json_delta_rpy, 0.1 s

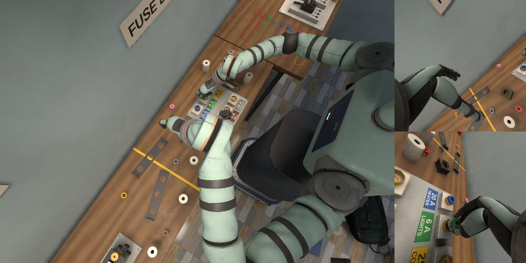R 544 4 64, 13 -9 -99, 58 82 0, 15, tips 14 24 104, 19 52 105, 3 51 105. L 489 276 323, 0 0 -100, -100 0 0, 81, tips 13 10 103, 18 -89 104, 3 -90 105. Base. Camera 370 397 860, 14 -27 -95, -86 -51 2

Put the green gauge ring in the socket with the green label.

{"right": {"position": {"x": -0.5, "y": 0.1, "z": -1.4}, "grip": 0.01}}
